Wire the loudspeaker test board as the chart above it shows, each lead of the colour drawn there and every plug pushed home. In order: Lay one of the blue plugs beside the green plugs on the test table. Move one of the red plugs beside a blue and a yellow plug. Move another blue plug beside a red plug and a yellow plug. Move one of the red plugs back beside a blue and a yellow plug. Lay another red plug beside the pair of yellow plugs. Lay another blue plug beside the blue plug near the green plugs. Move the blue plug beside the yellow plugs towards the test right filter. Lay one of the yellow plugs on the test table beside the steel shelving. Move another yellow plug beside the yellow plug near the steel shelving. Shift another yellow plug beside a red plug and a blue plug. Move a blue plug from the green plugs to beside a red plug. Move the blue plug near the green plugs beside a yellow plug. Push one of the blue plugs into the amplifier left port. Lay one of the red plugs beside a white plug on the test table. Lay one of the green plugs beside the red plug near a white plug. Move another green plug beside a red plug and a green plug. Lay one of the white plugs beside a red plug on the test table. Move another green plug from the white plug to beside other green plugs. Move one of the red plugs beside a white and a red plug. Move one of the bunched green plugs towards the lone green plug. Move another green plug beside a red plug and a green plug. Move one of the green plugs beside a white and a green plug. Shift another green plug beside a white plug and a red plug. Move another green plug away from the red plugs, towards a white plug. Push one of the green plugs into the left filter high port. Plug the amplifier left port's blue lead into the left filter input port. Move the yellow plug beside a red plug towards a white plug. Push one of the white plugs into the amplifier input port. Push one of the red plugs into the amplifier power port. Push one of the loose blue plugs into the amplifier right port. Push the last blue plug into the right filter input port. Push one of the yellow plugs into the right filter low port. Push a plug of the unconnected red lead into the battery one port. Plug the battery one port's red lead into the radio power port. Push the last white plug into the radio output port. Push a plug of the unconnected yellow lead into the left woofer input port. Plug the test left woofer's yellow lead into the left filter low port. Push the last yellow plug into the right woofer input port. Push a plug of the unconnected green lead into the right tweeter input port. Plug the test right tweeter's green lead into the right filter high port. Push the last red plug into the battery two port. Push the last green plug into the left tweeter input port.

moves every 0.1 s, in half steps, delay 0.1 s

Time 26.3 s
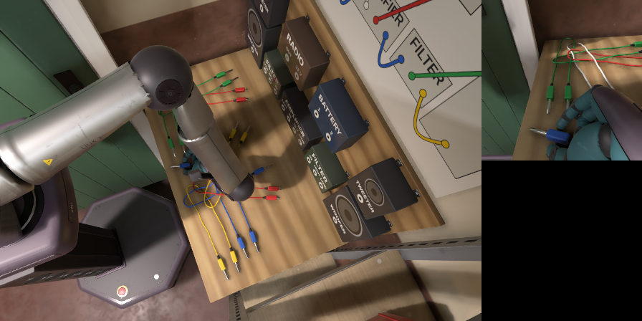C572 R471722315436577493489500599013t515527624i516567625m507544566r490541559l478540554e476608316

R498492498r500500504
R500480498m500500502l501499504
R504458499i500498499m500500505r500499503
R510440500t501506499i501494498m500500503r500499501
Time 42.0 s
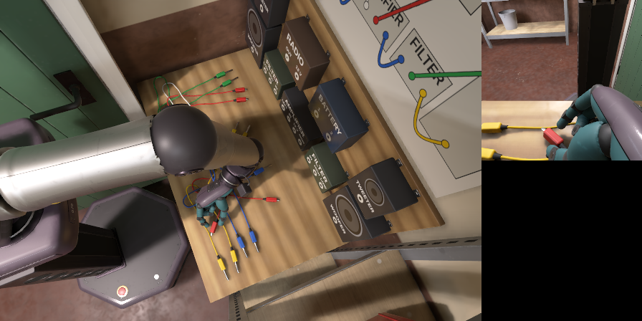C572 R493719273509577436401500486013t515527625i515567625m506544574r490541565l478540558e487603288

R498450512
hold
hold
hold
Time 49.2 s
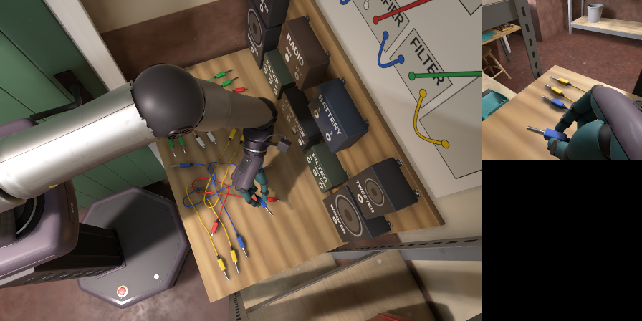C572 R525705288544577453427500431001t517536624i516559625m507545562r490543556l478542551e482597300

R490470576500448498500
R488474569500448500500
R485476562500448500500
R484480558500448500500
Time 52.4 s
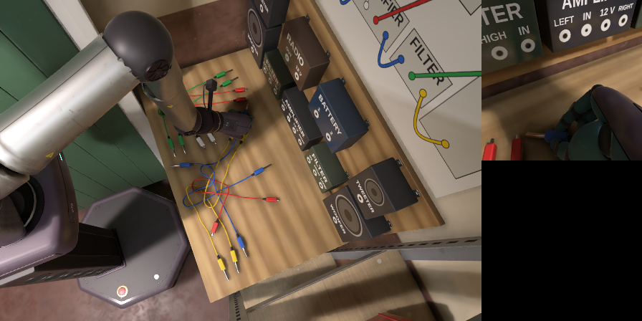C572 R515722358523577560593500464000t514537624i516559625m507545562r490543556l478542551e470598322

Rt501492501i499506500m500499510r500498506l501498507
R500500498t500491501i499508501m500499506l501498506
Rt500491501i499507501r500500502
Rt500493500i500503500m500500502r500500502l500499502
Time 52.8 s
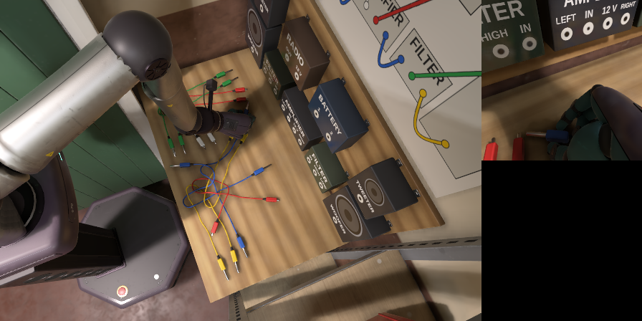C572 R516723359523577560593500464009t516530624i515565626m507543571r490540562l479539558e469599323

Rt499494500i500501500r500500502l500500502
R498498498m500500502r500500502
R498490498m499500502r500500502
R498480498t499500500i500499500
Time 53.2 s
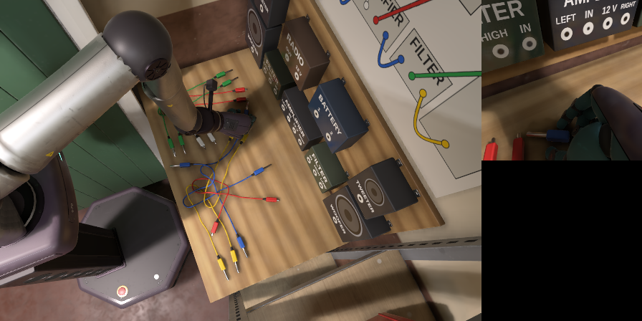C572 R516723359523577560593500464015t516525624i515567626m507543572r490540565l478539560e469599323

R497458493t500507499i500494499m500501500r501500500l501500499
R496438489t501512498i501490498m500500497r500500497l501500497
R495434485t500502500i500501500m500500501r500500501l501500500
R495440485m500500502r500500501l500500501
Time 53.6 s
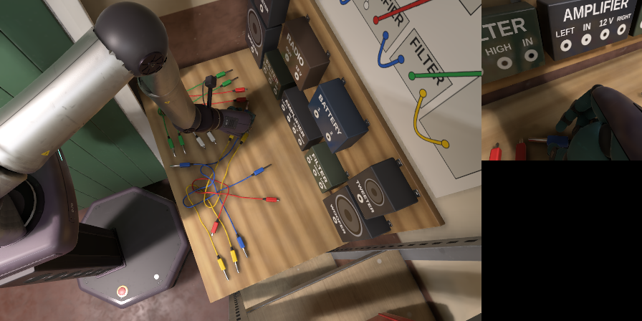C572 R515716358523577560593500464005t516532623i516560624m506543572r490540564l479539558e469594322

R497460487i499506501r500500502
hold
hold
hold
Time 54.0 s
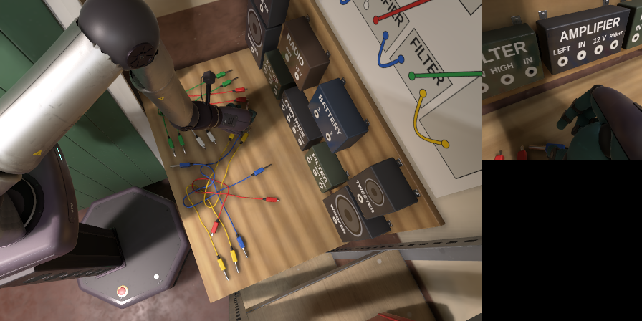C572 R515710356523577560593500464012t515528624i515566625m506544574r490540566l479539560e467587320

R498498498
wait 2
R495498497500504500500
R491498496498508502500
R481496492498518502500
R475496491495526503500
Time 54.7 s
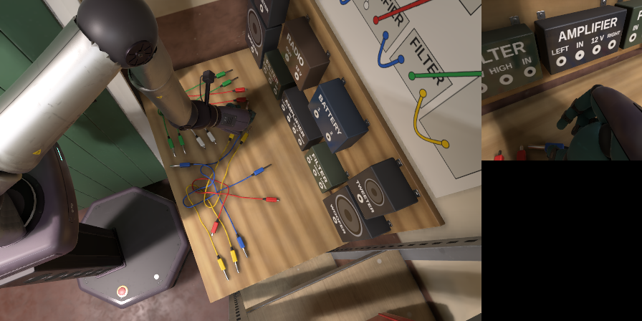C572 R514710356524577559592500462012t515528624i515566625m506544574r490540566l479539560e467586321

R466494489493536503500
R460494488493544505500
R456494487493548505500
R454496486493550505500
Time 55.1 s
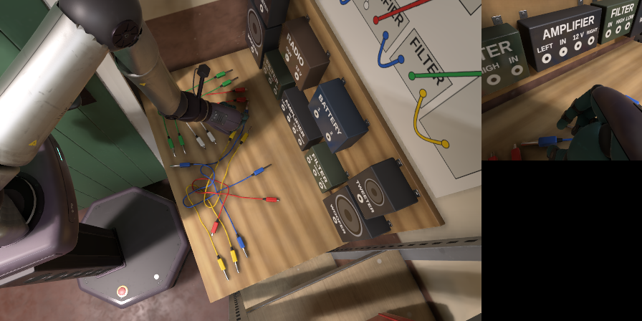C572 R510710354533579551584500445012t515528624i515566625m506544574r490540566l479539560e461585326

R454496486493550507500
R454496486493550507500
R456494487492550509500
R456496487494550509500
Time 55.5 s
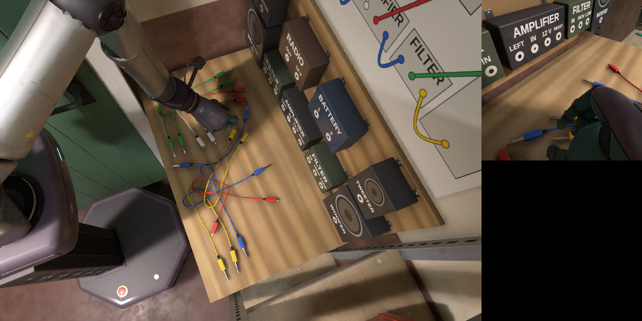C572 R503709352543582538566500425012t515528624i515566625m506544574r490540566l479539560e456583331

R456496487494550509500
R454496486496550509500
R456496485496550509500
R456496485496550509500
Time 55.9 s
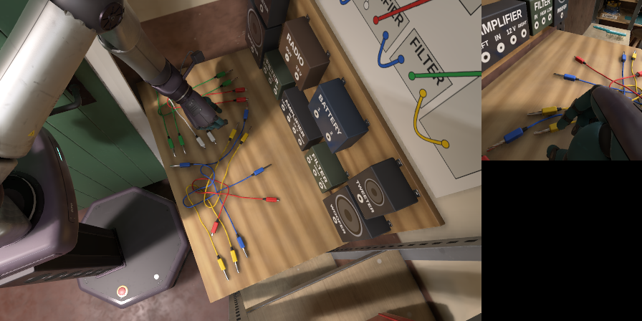C572 R497709349547585523544500410012t515528624i515566625m506544574r490540566l479539560e455584332

R458496485496550509500
R458496487498550510500
R460496488498550512500
R466498489500548512500
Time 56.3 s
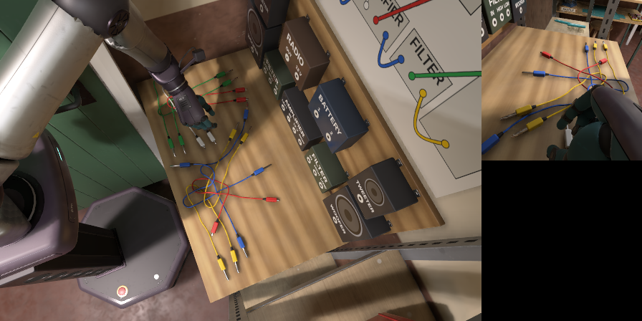C572 R490708347548588509518500402012t515528624i515566625m506544574r490540566l479539560e456585331

R473502492500546510500
R481506494500540508500
R488508498501532506500
R496508499499522504500
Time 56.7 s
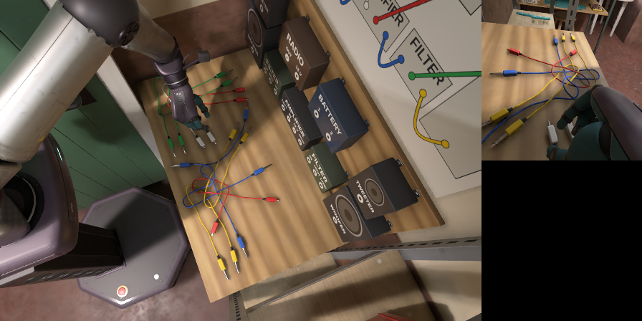C572 R486709346544590497494500400012t515528624i515566625m506544574r490540566l479539560e459588330

hold
R500502498500506502500
hold
hold
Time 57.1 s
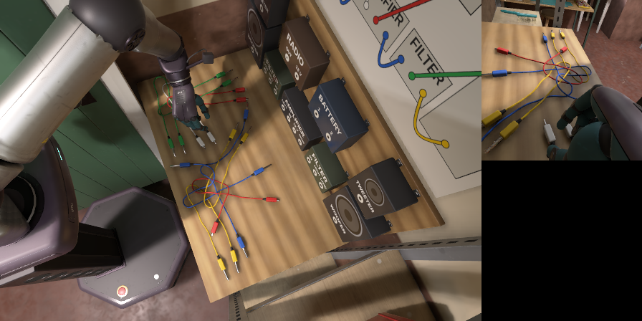C572 R486710346542591494486500401012t515528624i515566625m506544574r490540566l479539560e461591330

hold
R499498494503504496500
R498498489505508495500
R498496479508514489500
R498494469513520484500e495476493
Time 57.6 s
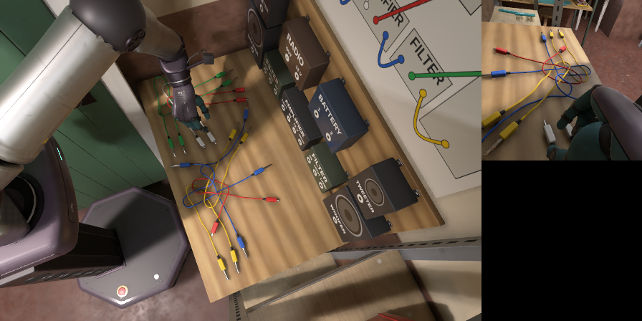C572 R486710345542590494485501401012t515528624i515566625m506544574r490540566l479539560e461590329

R498490459517526479500
R498490453521532476500
R499490447521536476500
R497490444523538476500
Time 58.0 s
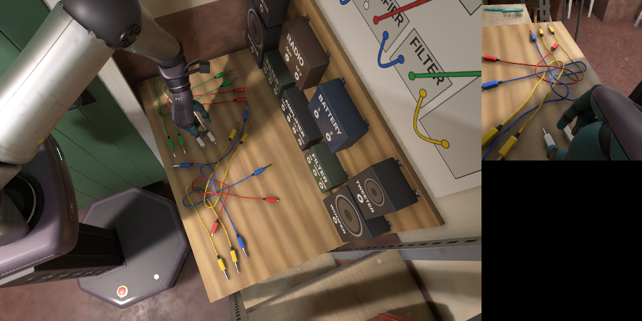C572 R486709340550586495473511404012t515528624i515566625m506544574r490540566l479539560e460586328

R500488443523540476500
R500488443523540476500
R500488441523542478500
R503490437522542482500
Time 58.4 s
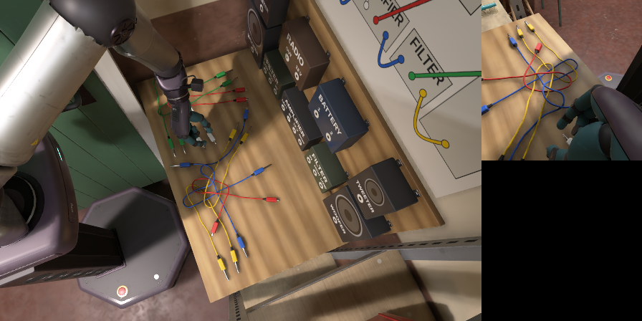C572 R486707332560580494457527414012t515528624i515566625m506544574r490540566l479539560e460581324

R503490437520544484500
R505490436519546488500
R507488434516548491500
R510490433513548495500
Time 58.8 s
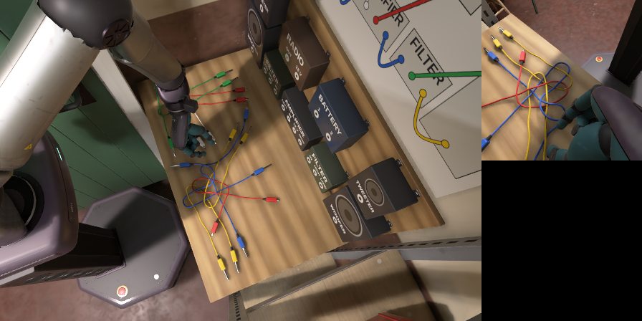C572 R487705322566574488442540430012t515528624i515566625m506544574r490540566l479539560e462576319

R512490433511548498500
R514492433507548504500
R518492434505550507500
R519494437501550513500
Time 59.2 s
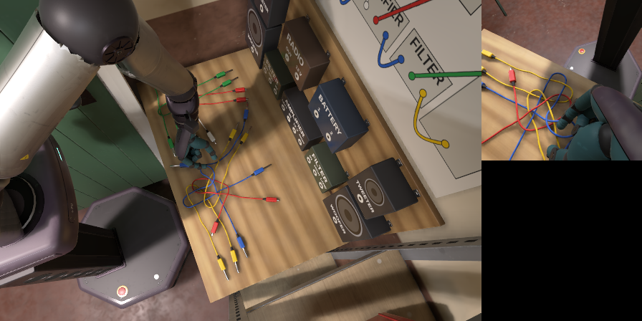C572 R489704312563574476427546450012t515528624i515566625m506544574r490540566l479539560e466573311

R522496441497548516500
R524498444496546520500
R525500448493546523500
R525502450493544525500
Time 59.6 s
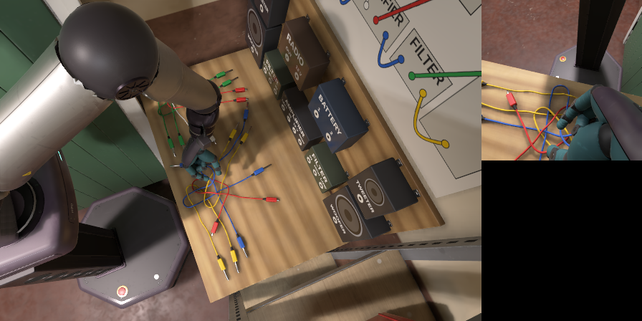C572 R492703302549578461413539471012t515528624i515566625m506544574r490540566l479539560e472574301

R526504452493544525500e551556433
R526506454492544527500e552566425
R527506457490544527500e552576419
R529508457490542527500e547584422
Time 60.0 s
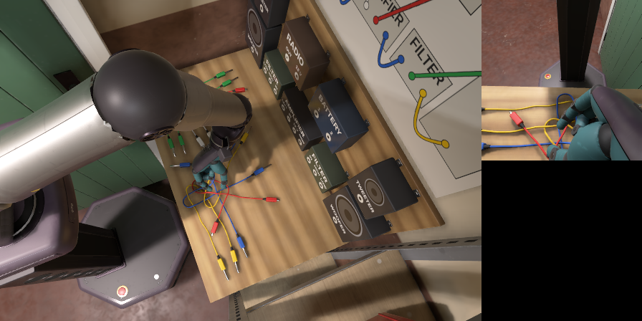C572 R495704294527581448404526492012t515528624i515566625m506544574r490540566l479539560e479582291

R529508459490542529500e541590421
R529508459490542529500e536598424
R526508463490538527500e529598428
R523508466491534523500e521592439
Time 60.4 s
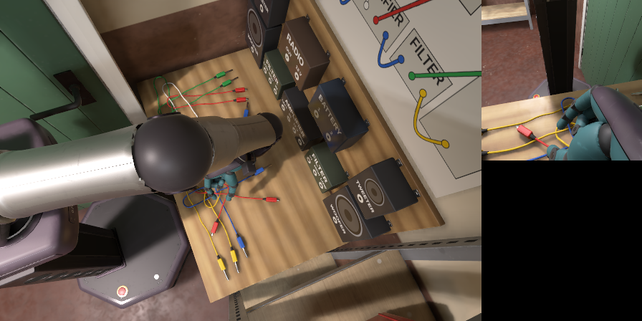C572 R499705288501581441402511513012t515528624i515566625m506544574r490540566l479539560e486595279

R517506475494526517500e513572456
R512504482495518513500e507552477
R506502489496510507500
hold
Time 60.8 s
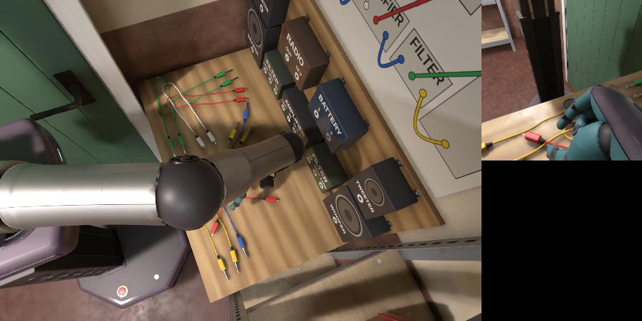C572 R502706284483578439404501529012t515528624i515566625m506544574r490540566l479539560e489607270

hold
hold
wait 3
R498500502
hold
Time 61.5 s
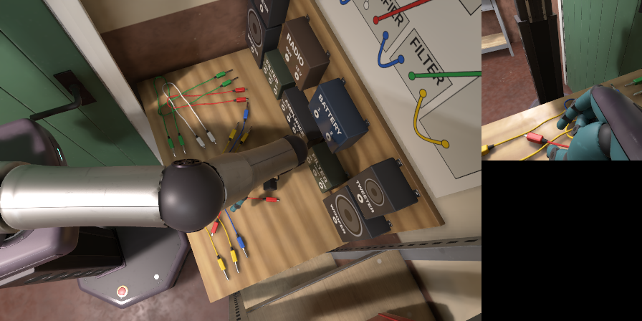C572 R502707283480576439405500531012t515528624i515566625m506544574r490540566l479539560e489609270

hold
R493506493
R487512485
R477524471500502500500
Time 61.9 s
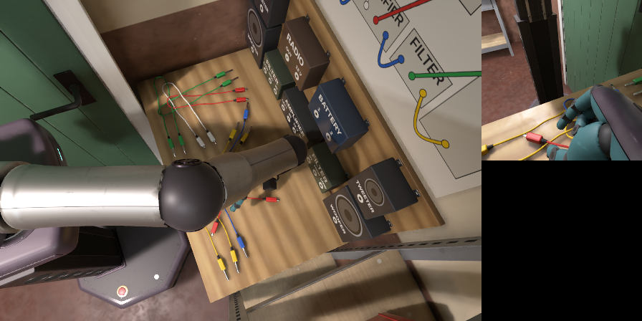C572 R502707283480577439405500531012t515528624i515566625m506544574r490540566l479539560e489609270

R468536459
R463546452
R461550451
R468548459
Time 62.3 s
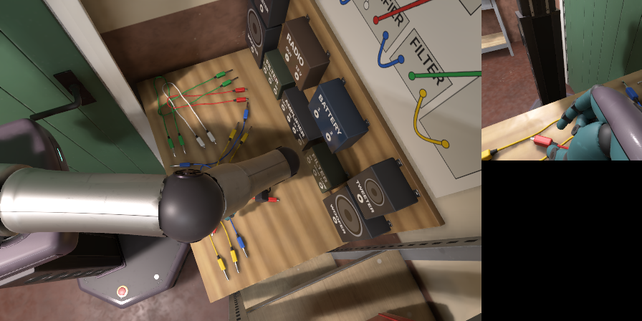C572 R497713277480576439405500531012t515528624i515566625m506544574r490540566l479539560e489610267

R476546468
R484540478
R493534486
R495524493
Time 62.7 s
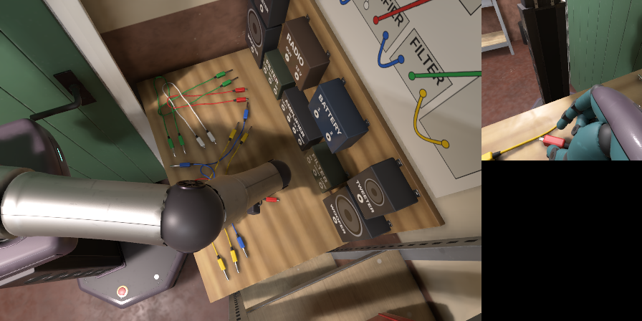C572 R494720272480576439405500531012t515528624i515566625m506544574r490540566l479539560e489613264

R496516497
R498508500
hold
hold
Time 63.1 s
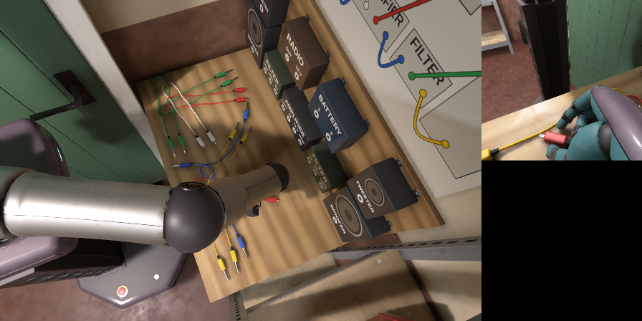C572 R494722271480576439405500531012t516528624i515566625m506544574r490540566l479539560e489616264

R498502500t499505500i500495500
hold
Ri500495500
Rt499504500i500494500
Rt499504500i500494500
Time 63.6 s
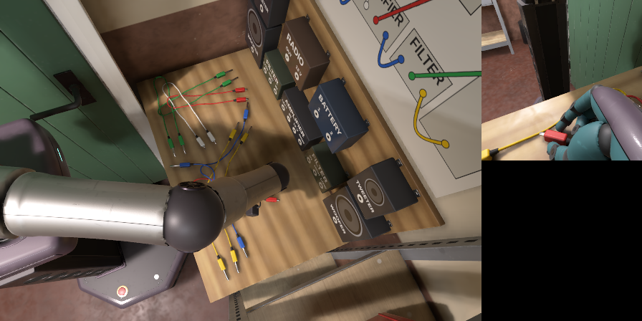C572 R493722271480576439405500531006t516531624i515562626m506544574r490540566l479539560e489616264

Rt499504500i501493500
Rt499505500i501492499
Rt500505499i501493498
Rt500512496i502485495m500500497r500500498l500500498
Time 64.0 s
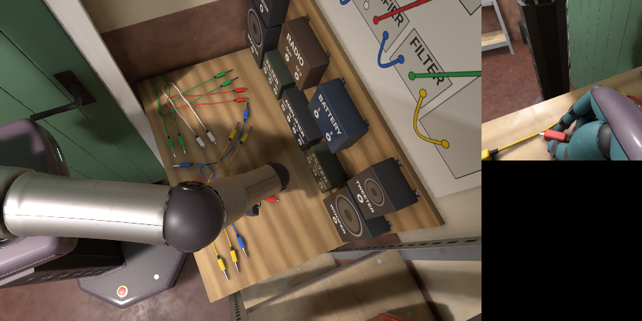C572 R493722272480576439405500531002t516534625i516559627m506544574r490540566l479539560e489616264

Rt501520492i504478490r500500497
R498502498t501524491i504475489m500500497l501500497
R498498498m500500497r500500497
R498492498m500500497r500500497l501501497
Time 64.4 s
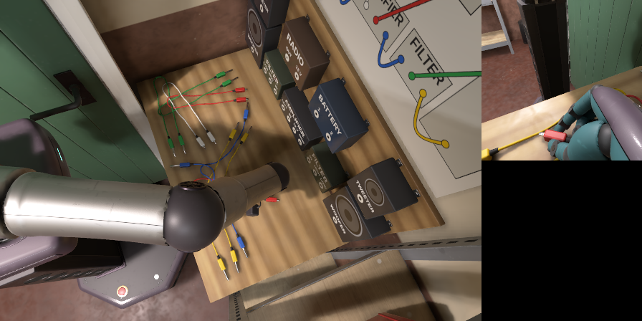C572 R494723272480576439405500531000t516535625i517557626m506544571r490540563l479539557e489616264

R498482500m500500497
R500472502t502520493i501479492m500500497r500500497l500500498
R499466504t503513496i499486495m500500497l500500498
R499468504t504511497i500488496m500500497r500501497l500500498
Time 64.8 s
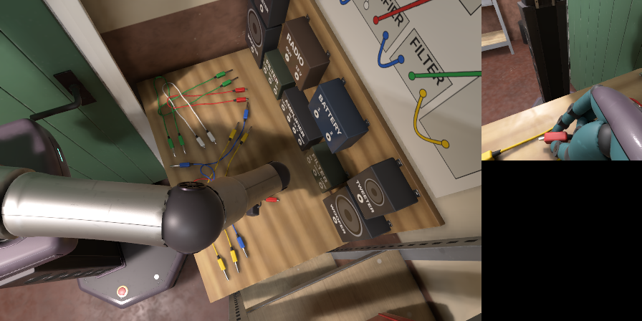C572 R494720272480577439405500531000t512535624i517556626m506544567r490540560l479540554e489614263

R499478504t504512497m500500497l500501498
Rl500501498
Rm500501498r499501498
hold
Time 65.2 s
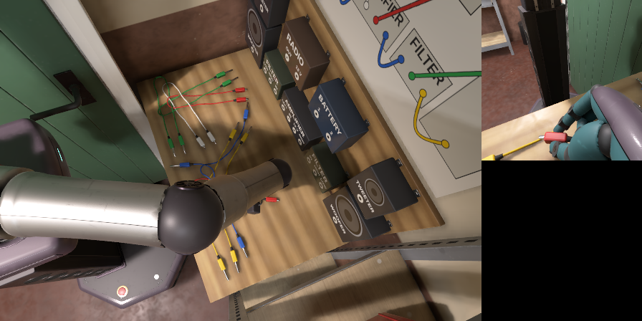C572 R494717272480577439405500531001t513534625i516557626m506544564r490541557l479541552e489611263

hold
R504496501500494500500r500502499l500501499
R509490506500488500500
R520484512500476500500
R529476518500464500500
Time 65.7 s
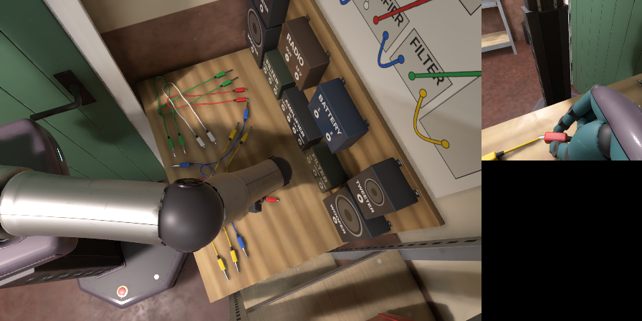C572 R495716273482576438404500528002t513534625i516557626m506545563r490543556l478542551e489611264

R534474521500454500500
R536472526500450500500
R535476528500448500500
R532478531500446500500
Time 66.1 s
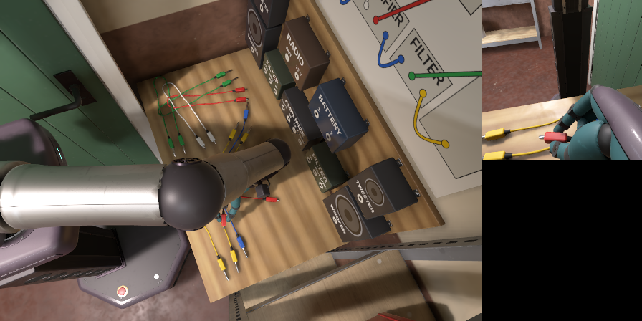C572 R501712276496577436400500505002t513534625i516557626m506545563r490543555l478542550e489609271

R530482533500446500500
R526482532500446500500
R524484532500446498500
R522486531500446498500
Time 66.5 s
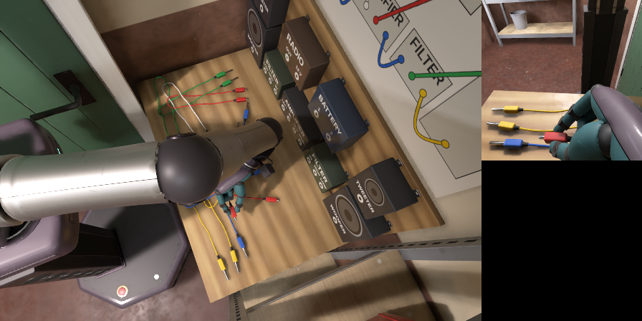C572 R507709281515577438403499476002t513534625i516557626m506545563r490543555l478542550e489606279

R518488530500446500500
R518488530500446500500
R514490530500446500500
R514492530500446500500
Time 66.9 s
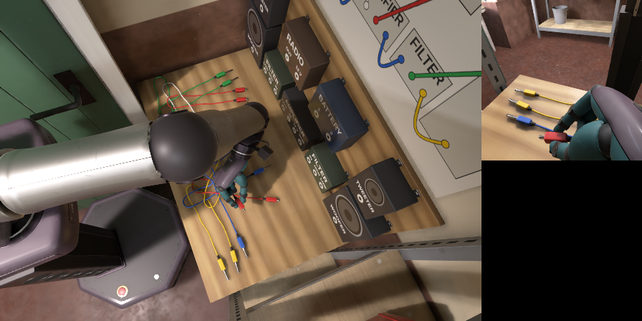C572 R510708286532577445414500449002t513534625i516557626m506545563r490543555l478542550e487602285

R513494527500446500500
R511496525500446500500
R511496525500446498500
R512498523500446498500
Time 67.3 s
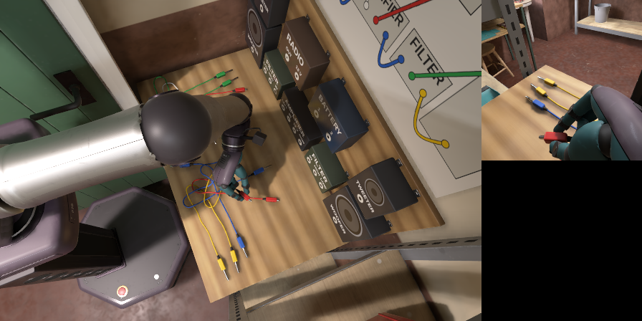C572 R513707291547577456432500427002t513534625i516557626m506545563r490543555l478542550e485598291

R512500523500446500500
R512500523500446500500
R511502525500446500500
R512504523500446500500
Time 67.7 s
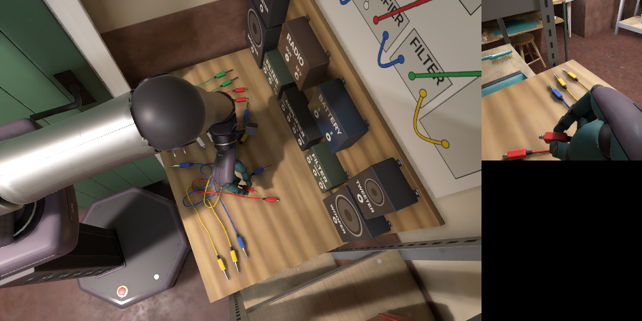C572 R516707295558577472456500410002t513534625i516557626m506545563r490543555l478542550e483594294

R513506525500446500500
R513506525500446500500
R513508527500448500500
R512508529500446500500
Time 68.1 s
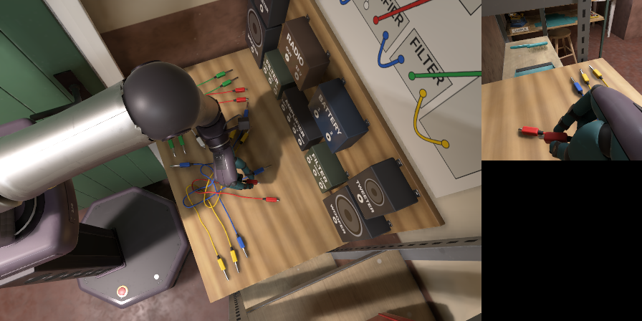C572 R519708300563577489484500401002t513534625i516557626m506545563r490543555l478542550e481592297

R514510531500446500500
R514512531500446500500
R514514533500446500500
R511516537500446500500
